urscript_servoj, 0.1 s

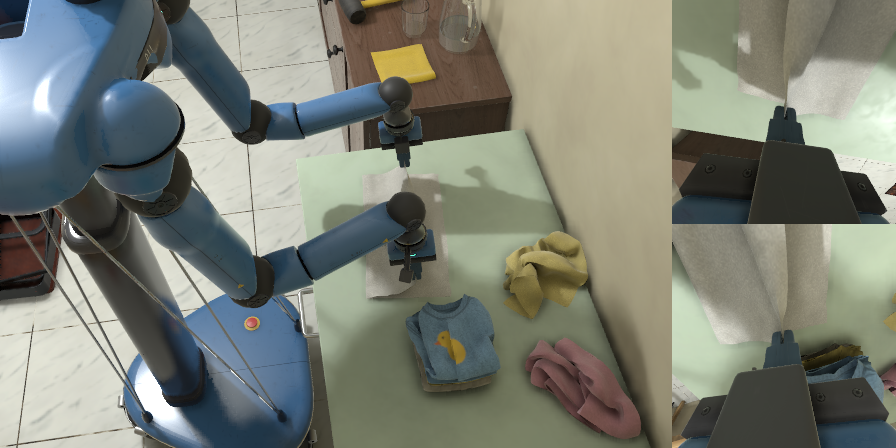R joints -14 9 96 -2 -99 -71, 506 -114 875, 12 0 -99, 99 -8 12, 2. L joints -2 13 91 -1 -97 -93, 541 200 875, 12 1 -99, -99 9 -12, 2. Torso joints 735. Base. Camera 297 -898 2172, 4 58 -81, 99 -13 -5
servoj([-0.2487, 0.1651, 1.6763, -0.0298, -1.7240, -1.2435]) # right
rq_move(250) # right
servoj([-0.0378, 0.2271, 1.5917, -0.0097, -1.6992, -1.6235]) # left
rq_move(250) # left
set_torso([0.735])
set_base([0.000, 0.000, 0.0000])

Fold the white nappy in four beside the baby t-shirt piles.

servoj([-0.2253, 0.2314, 1.5431, -0.0193, -1.6832, -1.2420]) # right
rq_move(255) # right
servoj([-0.0380, 0.3018, 1.4436, -0.0058, -1.6518, -1.6436]) # left
rq_move(255) # left
set_base([0.000, 0.000, 0.0003])
